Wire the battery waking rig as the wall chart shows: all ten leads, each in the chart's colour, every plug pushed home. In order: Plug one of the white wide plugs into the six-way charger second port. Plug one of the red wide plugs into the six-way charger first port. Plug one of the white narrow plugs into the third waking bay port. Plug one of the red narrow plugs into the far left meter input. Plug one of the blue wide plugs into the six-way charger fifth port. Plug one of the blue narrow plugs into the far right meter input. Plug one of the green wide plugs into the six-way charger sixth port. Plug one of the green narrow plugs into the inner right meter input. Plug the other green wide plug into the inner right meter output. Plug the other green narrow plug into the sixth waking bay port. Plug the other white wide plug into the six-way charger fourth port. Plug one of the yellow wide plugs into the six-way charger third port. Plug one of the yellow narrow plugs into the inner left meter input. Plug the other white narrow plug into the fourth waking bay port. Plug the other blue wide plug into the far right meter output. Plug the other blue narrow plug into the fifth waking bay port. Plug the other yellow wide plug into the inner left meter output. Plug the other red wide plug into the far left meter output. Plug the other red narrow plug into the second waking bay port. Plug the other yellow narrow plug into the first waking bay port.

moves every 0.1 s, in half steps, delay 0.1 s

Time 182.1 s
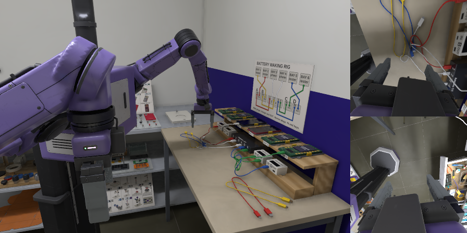C518 R463566333500600500519500402094e394551306 L534612548500600502600500497094e509501489

hold
hold
L499500502
hold
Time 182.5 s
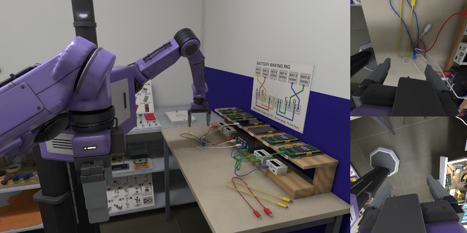C518 R463566333500600500519500402094e394551306 L530612551500600500600500505094e509500492

hold
L498500501
L493498502499498504500
L484498506500496506500e497496510
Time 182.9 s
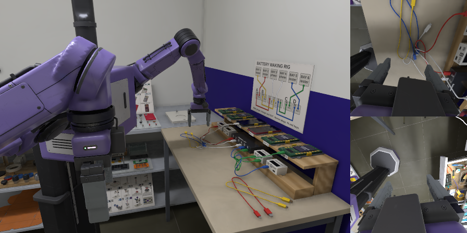C518 R463566333500600500519500402094e394551306 L530612551500600500600500505094e509500493

L475498510501496511500e496492515
L463498515500494515500e491488525
L455496521501494519500e490488528
L445496527504492522500e489486534
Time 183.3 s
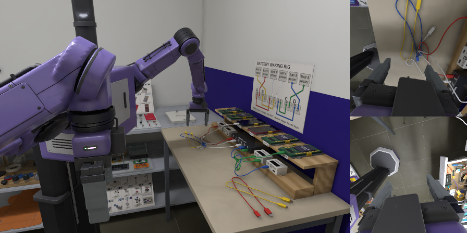C518 R463566333500600500519500402094e394551306 L527612552495600500600505507094e508499495

L440494531506492524500e485484539
L432492536509490527500e482482545
L429490541511492530500e481484549
L427490549513492528500e478484552
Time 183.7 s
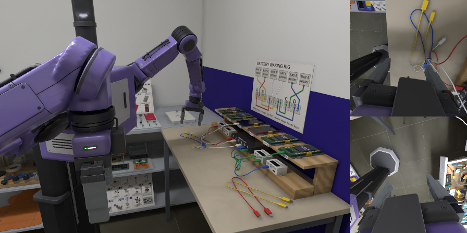C518 R463566333500600500519500402094e394551306 L517611557482598502598518512094e506497501

L427490555517494529500e474486557
L430492560520496526500e471486561
L435492565522500525500e469488562
L442494569525502521500e466490563
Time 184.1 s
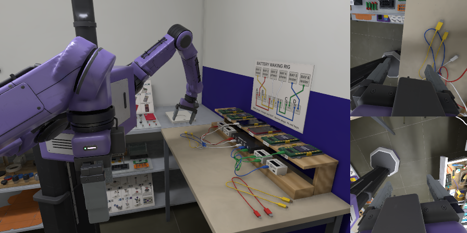C518 R463566333500600500519500402094e394551306 L506609565466594509593532518094e502494510

L453496574528504518500e464494563
L465500575530508512500e464498565
L478504575531510506500e462500562
L491508572531514500500e463504560
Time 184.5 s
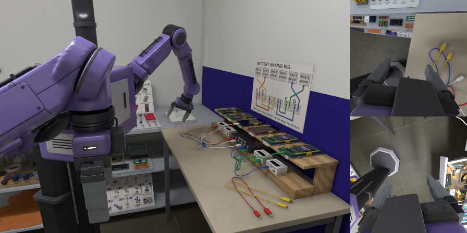C518 R463566333500600500519500402094e394551306 L497608576457587522590539521094e496493521

L504510569531516494500e463506558
L516514564530518489500e464510557
L527516559527518485500e465512553
L538520552524518480500e466516549
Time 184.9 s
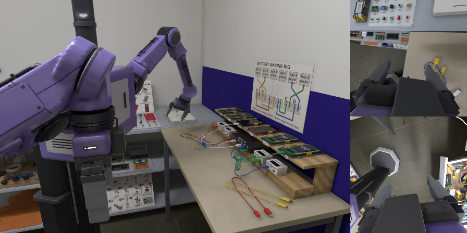C518 R463566333500600500519500402094e394551306 L496610588460583540592534520094e490494531

L546520544523518477500e469518545
L551520534519518476500e470518542
L553518525515518475500e474518536
L553518519513518475500e477518533
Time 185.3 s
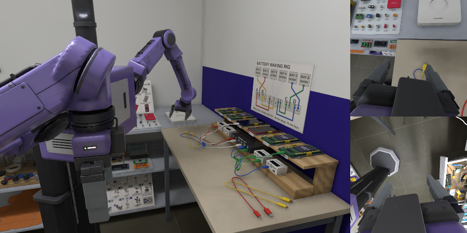C518 R463566333500600500519500402094e394551306 L503613596474581553597522515094e484497539

L550516514511516476500e480516528
L545512508508514477500e483514524
L540510505505510481500e487512519
L532508503504508485500e489510516
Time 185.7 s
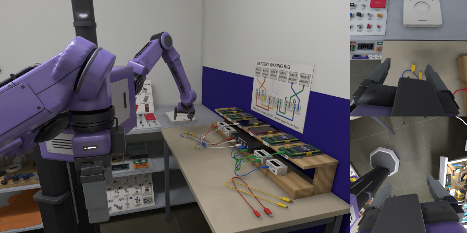C518 R463566333500600500519500402094e394551306 L511616598490579560599508507094e481499544

L525506500503506488500e493508511
hold
hold
hold
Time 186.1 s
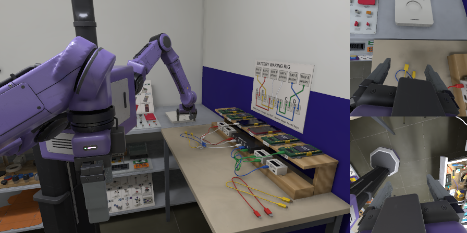C518 R463566333500600500519500402094e394551306 L515617599498579562600501503094e479501546

hold
L500530500500504500460e521518499
L498562499500506500460e539540502
L498594499498508499460e539566517
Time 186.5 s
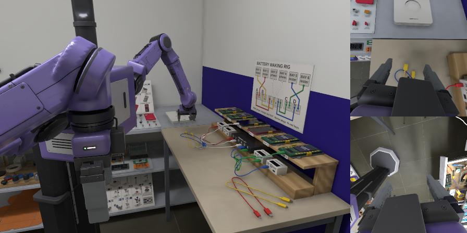C518 R463566333500600500519500402094e394551306 L516619599499579562600500502071e480501546

L498604499498508499474e520580532
L498594499
L498574499
L498544499
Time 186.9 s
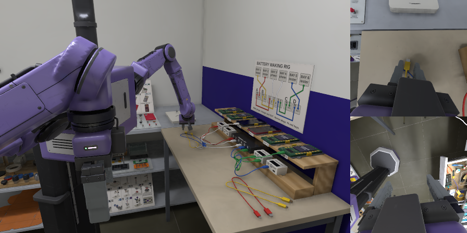C518 R463566333500600500519500402094e394551306 L515635599501579561600500498030e484513550

hold
hold
hold
hold
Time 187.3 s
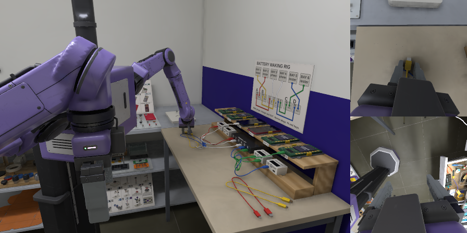C518 R463566333500600500519500402094e394551306 L515639598501579561600500498030e484518552

L500500500500500500471
hold
hold
hold
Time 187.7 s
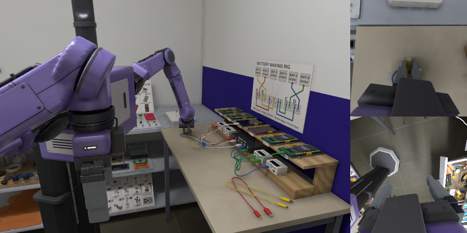C518 R463566333500600500519500402094e394551306 L515639598501579561600500498016e484518552

hold
hold
L498472499
L499442496500502500500
L503404480500510500500
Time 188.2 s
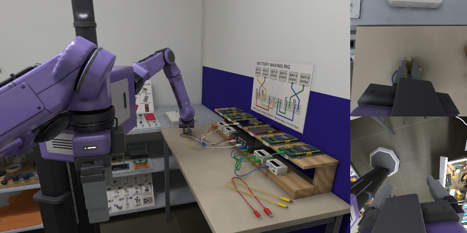C518 R463566333500600500519500402094e394551306 L515638598501579561600500498016e484518552

L505382458500522500500e487386441
L509380428500532500500e472382436
L514392402500542500500e469390430
L520414381501548502500e474406429
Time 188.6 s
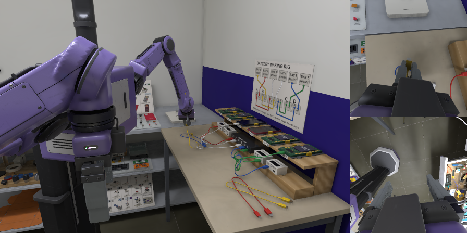C518 R463566333500600500519500402094e394551306 L516622593508579561599499488016e483501543

L527430369501554502500e469424438
L533446362499558502500e463440453
L538454359500562500500e459452466
L544464361500564500500e466464472
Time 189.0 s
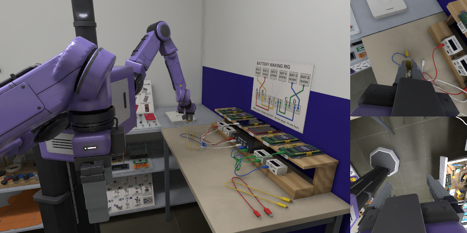C518 R463566333500600500519500402094e394551306 L520609573524579557592500460016e478487533

L552470361500566500500e480474474
L564482364500566500500e497486481
L575492367498566499500e513498491
L590508375498564499500e526520511
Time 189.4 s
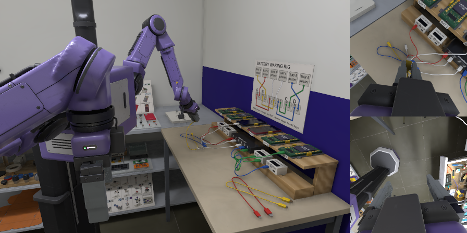C518 R463566333500600500519500402094e394551306 L528603551542579545573501431016e474482528

L600518384498562499500e540534519
L612528394498558499500
L619534404498552499500
L625550430498546499500
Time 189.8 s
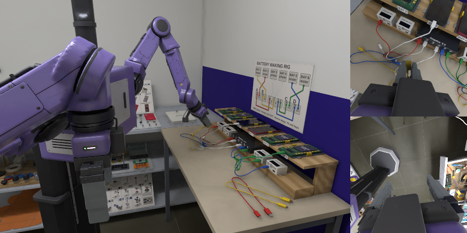C518 R463566333500600500519500402094e394551306 L543605532554579528545501411016e480486529

L623568461498538499500
L611582489498526499500e565606544
L595586507
L573574514
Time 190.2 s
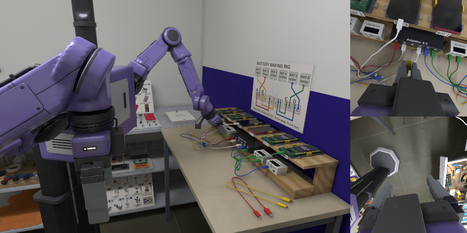C518 R463566333500600500519500402094e394551306 L563615523559580515524500403016e493498532

L553558512
L529534506
L514516502501500498500
hold
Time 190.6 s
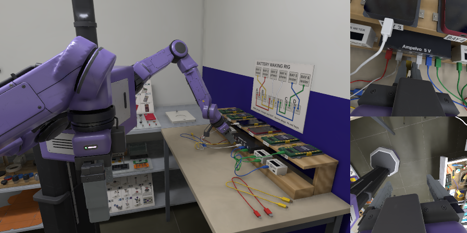C518 R463566333500600500519500402094e394551306 L573626525559580513522500402016e499510535

L501502502
hold
hold
hold
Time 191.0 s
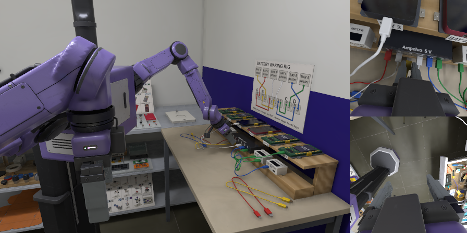C518 R463566333500600500519500402094e394551306 L573626525560579513522500402016e500512536

L506500502
L510500503
L514500502
L516500502
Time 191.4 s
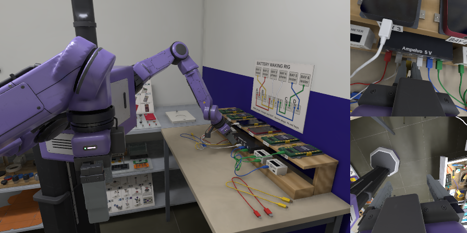C518 R463566333500600500519500402094e394551306 L574626526560579514522500402016e500512535

L518498503
L520498503
hold
hold
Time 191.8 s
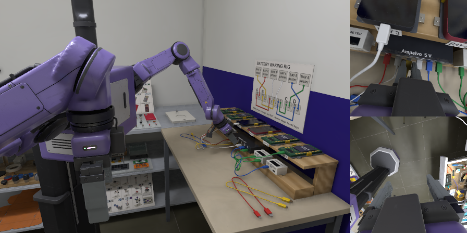C518 R463566333500600500519500402094e394551306 L576626526559580513522500402016e501512534

hold
hold
L515498504
L521498506
L523498506
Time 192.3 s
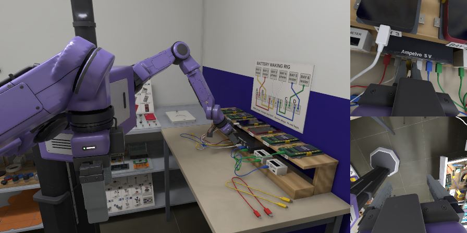C518 R463566333500600500519500402094e394551306 L577626526559580513522500402016e502512533

L525498507
L523500506
hold
hold
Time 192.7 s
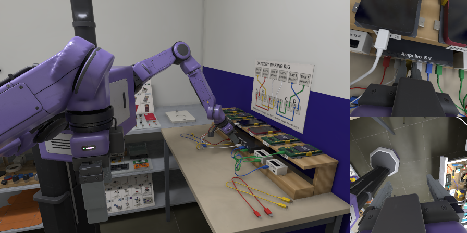C518 R462566333500600500519500402094e394551306 L578626526558580513522500402016e503512532

hold
hold
L508498502
L498498499
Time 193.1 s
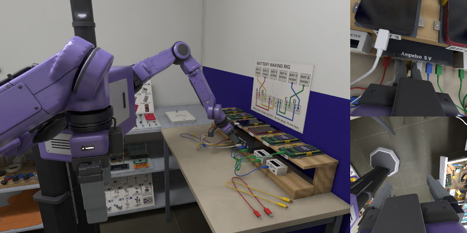C518 R462566333500600500519500402094e394551306 L578626526558580513522500402016e503512532

L496498499
hold
hold
hold
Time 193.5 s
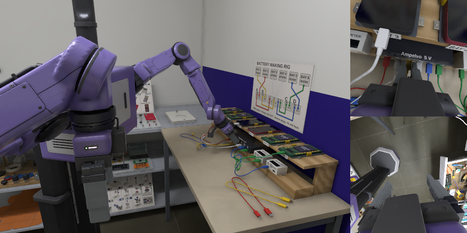C518 R463566333500600500519500402094e394551306 L578626526559579514522500402016e502512534

hold
hold
hold
hold
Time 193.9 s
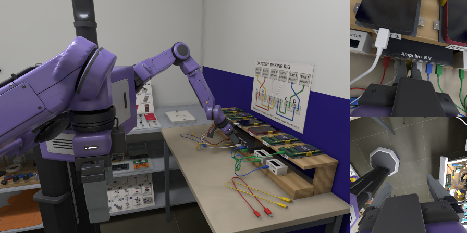C518 R463566333500600500519500402094e394551306 L578626526560579514522500402016e502512534

hold
hold
hold
hold
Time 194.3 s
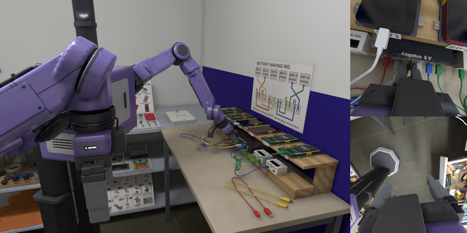C518 R463566333500600500519500402094e394551306 L578626526560579514522500402016e502512534

hold
hold
hold
hold
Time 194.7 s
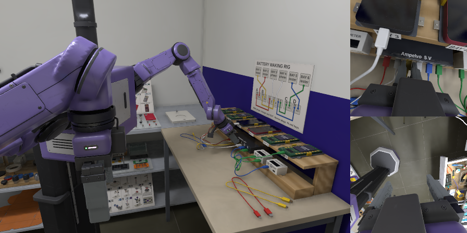C518 R463566333500600500519500402094e394551306 L578626526560579514522500402016e502512534

hold
hold
hold
hold
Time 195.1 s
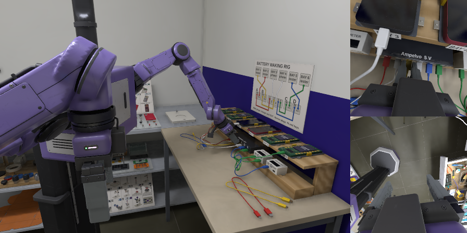C518 R463566333500600500519500402094e394551306 L578626526560579514522500402016e502512534

hold
hold
hold
hold
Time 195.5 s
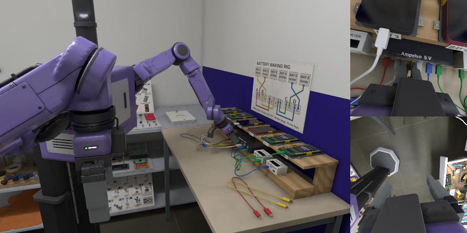C518 R463566333500600500519500402094e394551306 L578626526560579514522500402016e502512534

hold
hold
hold
hold
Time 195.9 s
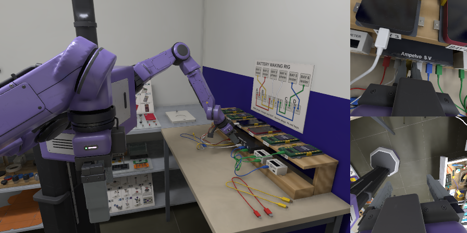C518 R463566333500600500519500402094e394551306 L578626526560579514522500402016e502512534

hold
hold
hold
hold
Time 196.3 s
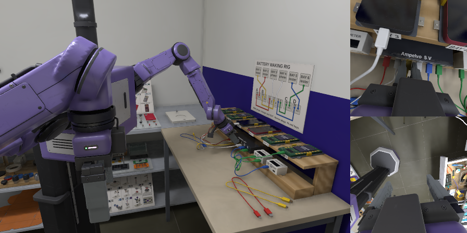C518 R463566333500600500519500402094e394551306 L578626526560579514522500402016e502512534

hold
hold
hold
hold
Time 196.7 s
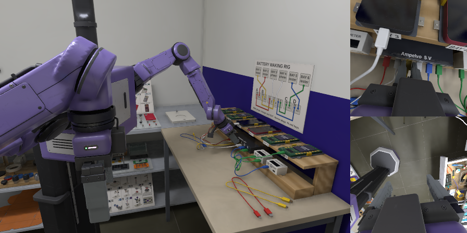C518 R463566333500600500519500402094e394551306 L578626526560579514522500402016e502512534

hold
hold
L496498499500500500510
L496498499500500500504
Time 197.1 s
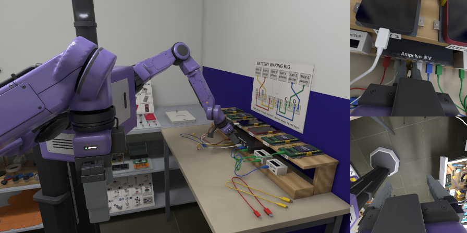C518 R463566333500600500519500402094e394551306 L578626526560579514522500402016e502512534

hold
hold
L494492500
L480472499e484470500
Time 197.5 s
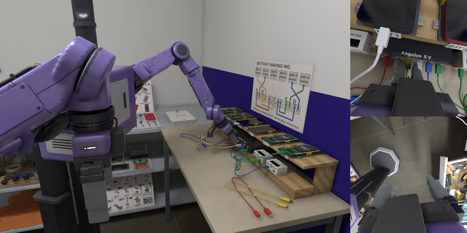C518 R463566333500600500519500402094e394551306 L577626526560579514522500402020e501512534

L455452504499502502500e462448508
L426440521499510504500e434432523
L403444544500518508497e407434543
L390460568498528514500e391450558
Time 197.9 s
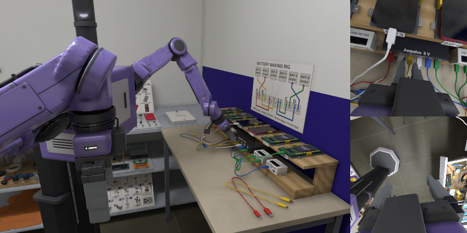C518 R463566333500600500519500402094e394551306 L572620527559580512521500402020e496506535

L388480586497536518500e391466558
L391498595498544522500e407476543
L394508600500548523500e436478522
L400510601502552523500e467478499
